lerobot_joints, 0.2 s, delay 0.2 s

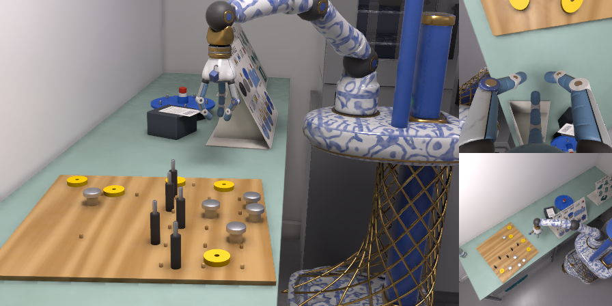R joints -52 50 -9 51 8 79 76, 459 455 158, 0 1 -100, 86 -51 -1, 36, tips 0 -26 147, 22 13 147, -23 13 147. Torso joints 583. Base. Camera 259 1880 530, 11 -94 -32, -99 -13 2
{"j1.pos": -52.4, "j2.pos": 49.7, "j3.pos": -8.9, "j4.pos": 51.1, "j5.pos": 7.5, "j6.pos": 79.4, "j7.pos": 75.7, "grip.pos": 25, "thumb_x.pos": 0.0, "thumb_y.pos": -25.6, "thumb_z.pos": 146.8, "index_x.pos": 22.3, "index_y.pos": 13.3, "index_z.pos": 146.8, "middle_x.pos": -22.9, "middle_y.pos": 13.4, "middle_z.pos": 147.1, "t1.pos": 583.1, "forward.pos": 0.0, "left.pos": 0.0, "turn_left.pos": 0.0}

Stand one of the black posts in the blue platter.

{"j1.pos": -52.4, "j2.pos": 49.8, "j3.pos": -8.9, "j4.pos": 50.8, "j5.pos": 7.5, "j6.pos": 79.5, "j7.pos": 75.8, "grip.pos": 26, "thumb_x.pos": 0.0, "thumb_y.pos": -25.9, "thumb_z.pos": 147.2, "index_x.pos": 21.6, "index_y.pos": 12.8, "index_z.pos": 146.8, "middle_x.pos": -23.4, "middle_y.pos": 13.4, "middle_z.pos": 146.9, "t1.pos": 583.1, "forward.pos": 0.0, "left.pos": 36.7, "turn_left.pos": 0.0}
